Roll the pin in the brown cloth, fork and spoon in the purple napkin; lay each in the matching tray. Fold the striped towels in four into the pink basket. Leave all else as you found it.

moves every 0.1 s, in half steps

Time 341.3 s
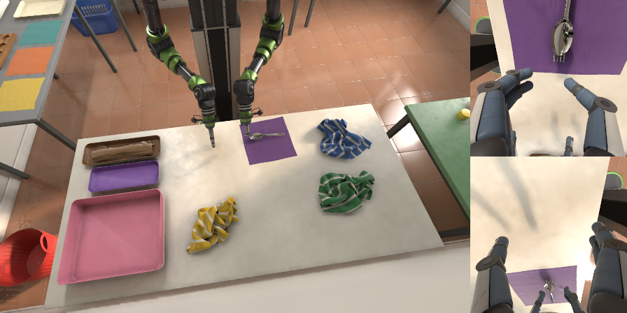C564 R469746406501600500487500599126t500425646i512574647m488574647e411679488 L512745411501600500514500401049t500533646i512467646m488468647e545679506

B491544501
B488553501
B487558501
B487560501
B487558501
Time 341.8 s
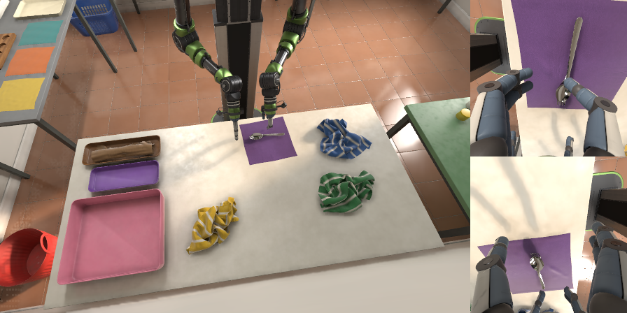C564 R500745417500600500487500599126t500425646i512574647m488574647e438679498 L543745423500600500514500401049t500533646i512467646m488468647e572679517

B488553501
B490545501
B493535501
B495523500
B498510500
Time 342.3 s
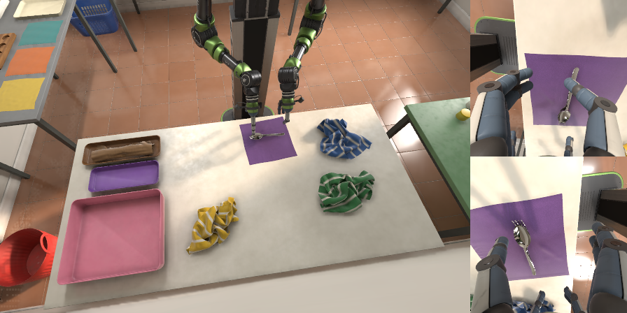C564 R519745424500600500486500599126t500425646i512574647m488574647e459679506 L562745430500600500515500401049t500533646i512467646m488468647e594679524

hold
hold
B500501500
hold
hold
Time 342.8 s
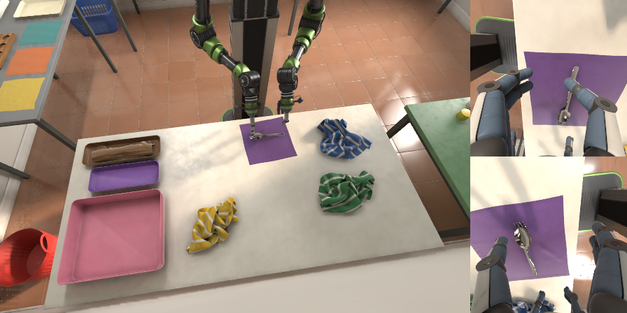C564 R518745423501600500486500599126t500425646i512574647m488574647e460679505 L561745429500600500515500401049t500533646i512467646m488468647e594679525

hold
hold
Rt500501500i500499500m500499500
Rt500505502i500496501m500496501
R498500500500498500500t500505500i500495500m500496500 L498500502500498500500
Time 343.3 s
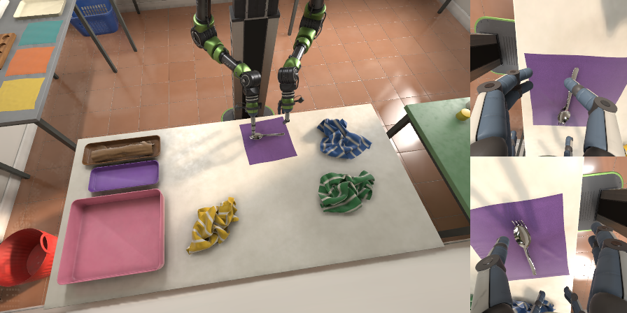C564 R519745424501600500486500599126t500427647i512572647m488571647e460679506 L562745429500600500515500401049t500533646i512467646m488468647e594679525

Rm500496499
R500500502500496500500i500497499 L500500504500496500500
Rt500506499i500497499m500494499
R500500502500496500500t500504500i500496500m500496500
Rt500507500i500492500m500495500 L500500502500498500500i500501500
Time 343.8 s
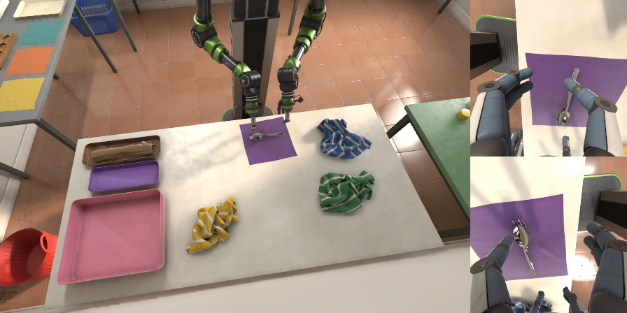C564 R519745424500600500484500599113t500434646i512565647m488564647e460679506 L562745430500600500517500401049t500533646i512467646m488468647e594679525

R500500500502496500500i500495500m500495500 L500502502
Rt500508500i500492500m500491500 L500502504502496500500
R498502500500496502500t500504500m500495500 L498502504
Rt500507500i500495500m500495500 L498502504t500499500m500501500
R498502502500498500500t500504500i500495500m500495500 L498502504500498500500
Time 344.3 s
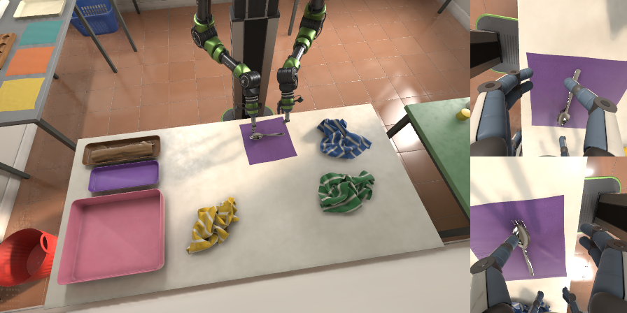C564 R519746423500600501482499598096t500443646i512556647m488556647e461679506 L562746430500600501519501402048t500533646i512468647m488468647e594679524

R498502502500498500500t500507500i500495500m500495500 L500504504
Rt500503500i500495500m500495500 L498504504500498500500
R500502502500498500500t500504500i500495500m500495500 L498504504500498502500
R500502502502498500500t500504500i500495500m500495500 L498504502
R498504502t500508499i500495500m500495500 L500504502500498500500i500501500
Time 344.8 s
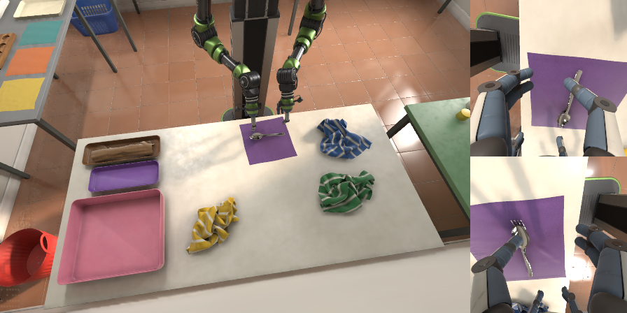C564 R519746424500600501480499598082t500449646i512549647m488549646e461679506 L562747431500600501520501402047t500533646i512468647m488469647e595679525

R498504500500498500500t500504499i500495500m500495500 L498504504500498500500
R498504500500498500500t500504500i500495500m500495500 L498504504500498500500
R498504500t500505500i500495500m500495500 L498506504
R498504500500498500500t500505500i500495500m500495500 L498506504500498500500
R498504500t500505500i500495500m500495500 L498506504
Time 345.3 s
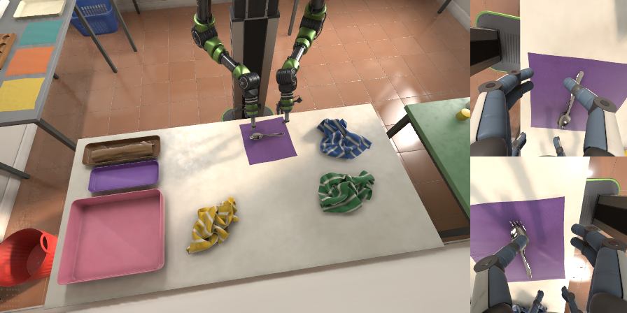C564 R518747423500600502479498598069t500457645i512543647m488543646e461679506 L561748431500600501521502402047t500533646i512469647m488469647e595679524

R498506500500498500500t500505500i500495500m500495500 L498506504
R498506502t500505500i500495500m500495500 L498508504
R498506502t500503500i500498500m500498500 L498508504
R498506502t500506500i500495500m500495500 L498508504
R498508502t500504500i500495500m500495500 L498508504
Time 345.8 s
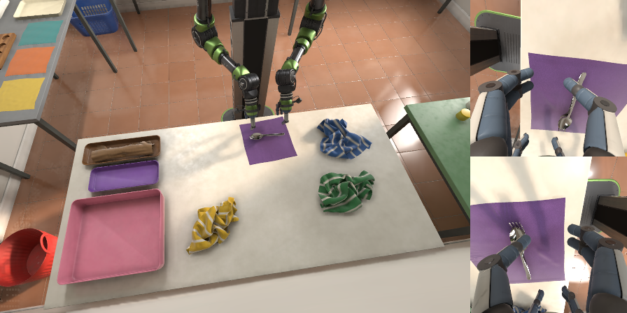C564 R518749423500600502478498598058t500463645i512538647m488537647e461679506 L561750432500600501522501402047t500533646i512469647m488469647e595679524

R498508500i500497500m500497500 L498510504
R498510500t500503500i500497500m500497500 L498510504
R498516498 L498516504
R498524498t500505499i500496499m500496499 L498522504
R498532498t500501500i500499500m500499500 L498530504
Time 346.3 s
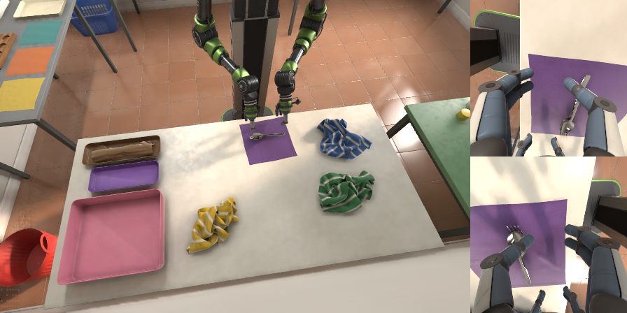C564 R517752423500600502478498598046t500469645i512532646m488532646e462679506 L561753432500600501522502402047t500533646i512469647m488469647e595679524

R500538496t500504500i500497500m500497500 L498532504500498500500
R500534496t500500501 L498530504
R500526496t500503500 L498522504
R498516498t500499500 L498512502
L500506502
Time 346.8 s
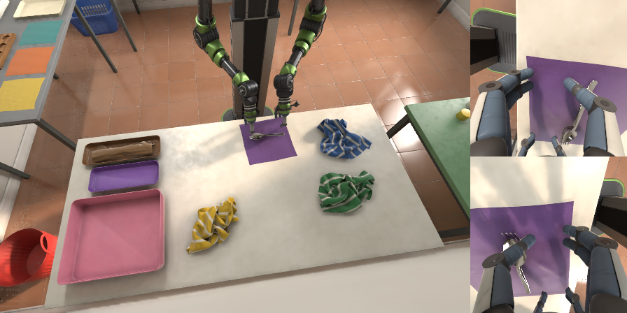C564 R517759422500600502478498598043t500470645i512530646m488530646e463679504 L560758433500600502522502403047t500533646i512469647m488469647e595679523

hold
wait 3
R500500502 L500500500
R500502500 L500502498
R502506498 L500504496
L500506496
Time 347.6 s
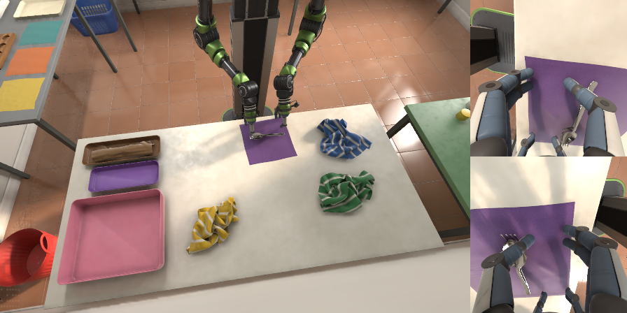C564 R517759422500600502478498598044t500469645i512530646m488530646e463680504 L561759432500600502522502403047t500533646i512469647m488469647e595679523

R500504498
hold
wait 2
R500500502
R500502502 L500502502
R500504502 L500504502
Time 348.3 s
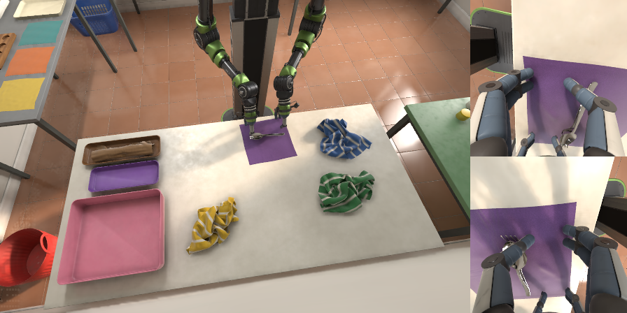C564 R517760422500600502478498598044t500469645i512530646m488530646e464680504 L561760432500600502522502403047t500533646i512469647m488469647e594679522

R500506502 L500506500
R500506502 L500506502
R500508502
R500506502 Lt500499500m500501500
Rt500503500i500497500m500497500 L500504500t500496499i500503499m500504499
R500504500t500507499i500494499m500494499 Lt500492498i500506499m500507498
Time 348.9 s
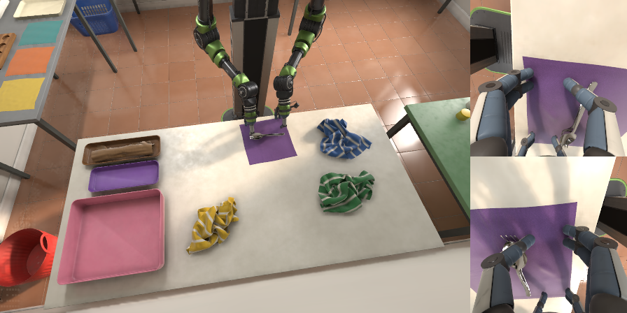C564 R517760422500600501478499598043t500470645i512530646m488529646e464680504 L560760432500600501522501403045t500532645i512469646m488469647e594679522

Rt500512497i500491498m500491498 L502506500t500488497i500509498m500510498
R500506498t500513497i500490498m500490498 L502504500t500487497i500510498m500511498
Rt500509498m500493499 L502502500502500500500i500508499
Rt500503500i500496500m500497500 L502502498t500496500i500504500m500504500
R500502498t500498501i500501501m500501501 L500502498t500501501i500500501m500499501
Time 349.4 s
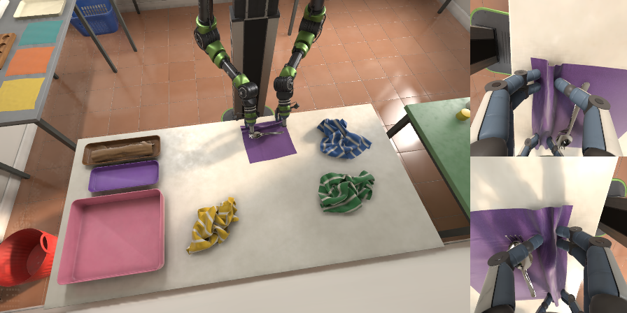C564 R517761421500600502478498598019t500483642i512519644m488519644e464680503 L561761432500600502522502403020t500518642i512480644m488481644e594679521

R500504498t500494503i500504502m500504502 L500504498t500506503i500496502m500495502
Rt500491503i500506502m500506502 Lt500509503i500494502m500493502
R500506498m500505502 L502506500i500495502m500494502
R500506498t500492502m500505501 L502506500t500509503i500495502m500495502
R500506498502500502500t500494502i500503501m500503501 Li500497501
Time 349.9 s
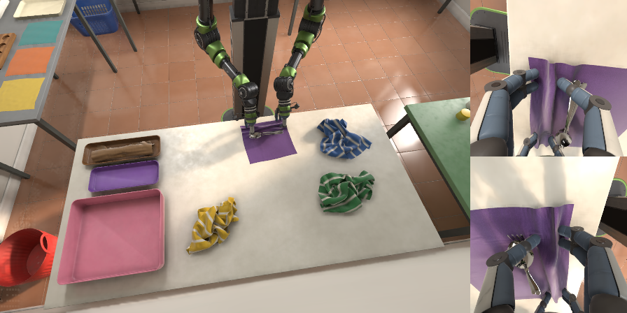C564 R518760421500600501478499598028t500478644i512523646m488523646e464680503 L561760431500600502522502403029t500523644i512477646m488477646e593679521

R500506498t500495502 L502506500i500498501
L502508500t500503501m500499500
R500506498t500503499i500497499m500496499 L502506498t500498500i500503500m500503500
Rt500508498i500492498m500492498 Lt500494498i500506498m500506498
R500506498t500513496i500488497m500488497 L502506498502500502500t500489496i500510497m500510497
